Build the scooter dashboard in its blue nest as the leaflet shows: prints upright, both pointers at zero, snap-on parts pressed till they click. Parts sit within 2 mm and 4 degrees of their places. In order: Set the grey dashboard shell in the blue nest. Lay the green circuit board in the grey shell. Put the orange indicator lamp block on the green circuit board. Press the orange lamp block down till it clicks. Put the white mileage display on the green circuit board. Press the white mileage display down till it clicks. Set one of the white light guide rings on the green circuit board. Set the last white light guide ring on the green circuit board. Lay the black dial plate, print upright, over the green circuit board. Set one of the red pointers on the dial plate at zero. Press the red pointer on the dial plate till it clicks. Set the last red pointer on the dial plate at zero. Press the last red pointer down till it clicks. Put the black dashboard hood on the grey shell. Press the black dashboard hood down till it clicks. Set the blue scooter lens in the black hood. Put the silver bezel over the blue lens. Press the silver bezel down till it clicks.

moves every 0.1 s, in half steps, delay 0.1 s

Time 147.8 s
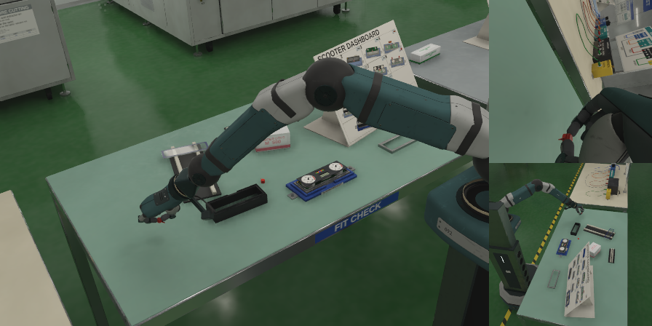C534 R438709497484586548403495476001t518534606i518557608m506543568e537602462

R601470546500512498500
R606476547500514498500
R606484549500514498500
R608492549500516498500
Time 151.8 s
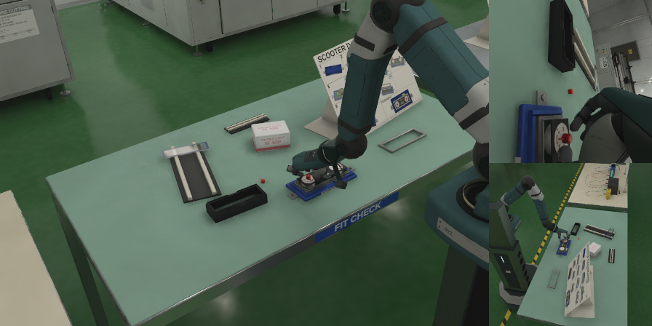C534 R533714537511586549405495531014t517526606i517567608m506543571e569582488

hold
hold
R500490500498502500500
R500482500497504503500
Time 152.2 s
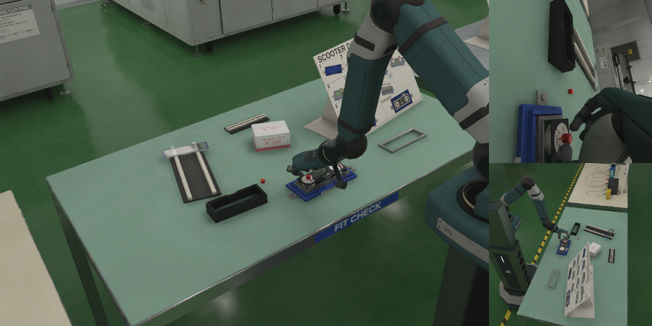C534 R533713537512586549405495532012t518527606i518567608m506543574e570582488

R502486500495506505500
R502494501493510506500
R500500502491512506500m500500501
R500500502489512507500
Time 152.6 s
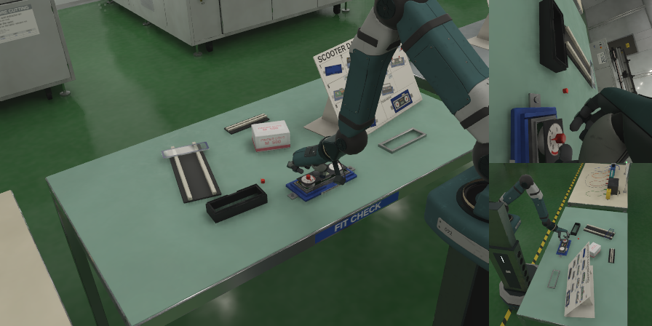C534 R533711537511589544408493538012t518527606i518567608m506543574e571580487

R500498502491512506500
R501498504492512508500
R500498502492512508500
R502500501491512506500
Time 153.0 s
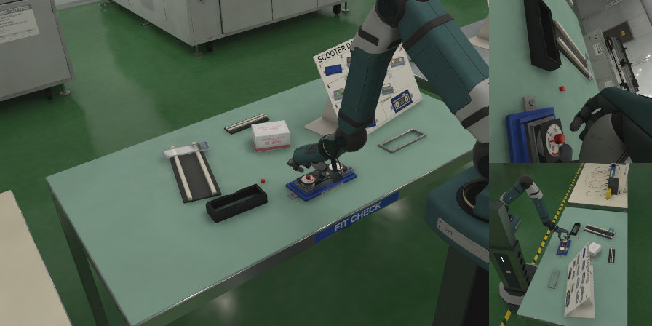C534 R533711538510592538411491545012t518527606i518567608m506543574e572580487

R502498501491512506500
R500498502492512508500
R500500502492512508500
R500500502491512506500
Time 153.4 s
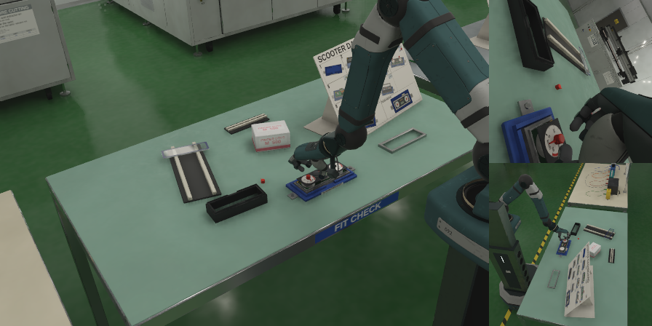C534 R534711538507595530417489554012t518527606i518567608m506543574e572579487

R502500501491512506500
R502498501491512506500
R502500501491512506500
R500500502492512508500
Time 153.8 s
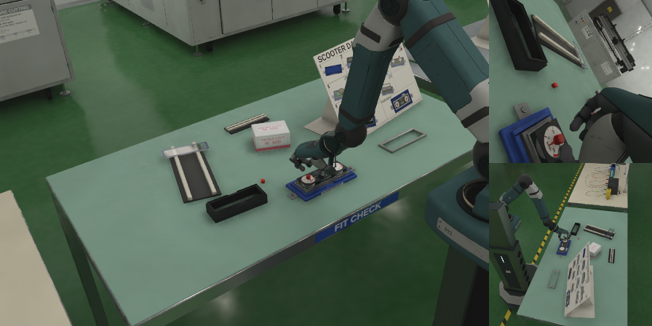C534 R534711538505597523422489562012t518527606i518567608m506543574e573579488

R500500502492512508500
R503498503491512506500
R503498503491512506500
R502500501494512508500
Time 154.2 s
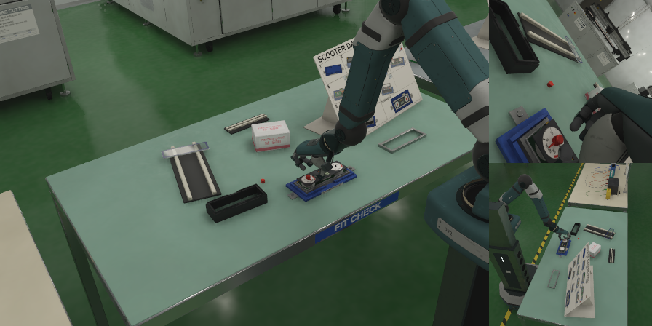C534 R534711538502599517429490569012t518527606i518567608m506543574e574579488

R500500502494512508500
R502500501491512506500
R502500501491512506500
R502500501491512506500
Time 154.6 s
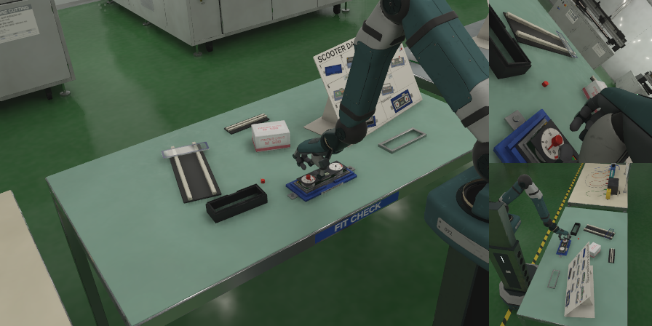C534 R534711538498599511436490576012t518527606i518567608m506543574e574579488

R500504502493512506500
R500508502493510506500
R502516500
R500518500499502502500
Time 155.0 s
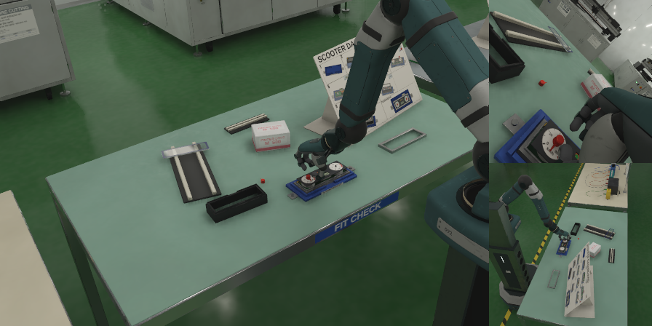C534 R534713538495600507441492581012t518527606i518567608m506543574e574580489

R497514497
R494506493500498500500
R494500491
R492498492500498500500
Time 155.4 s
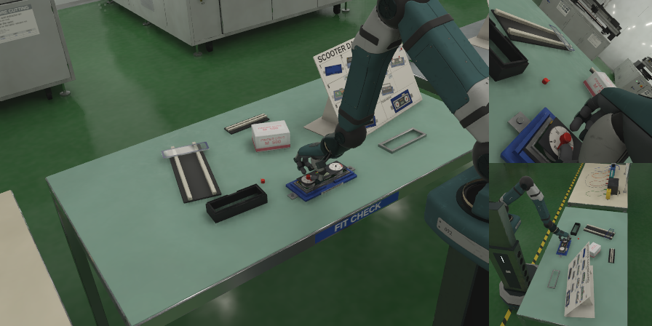C534 R534715537495600507441492580012t518527606i518567608m506543574e573581490

R492500494500498500500
R493500496500498500500
R495500497
R495500497
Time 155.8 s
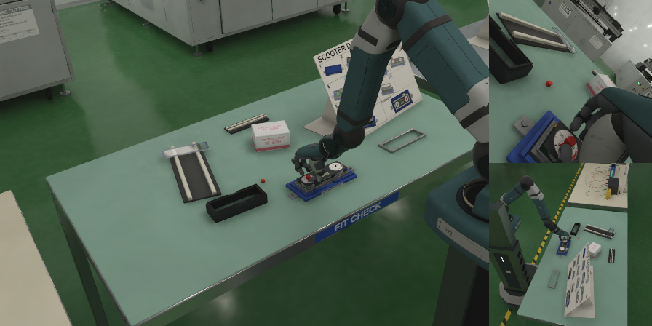C534 R532715536495600507440491580012t518527606i518567608m506543574e572581489

hold
hold
hold
R504488501
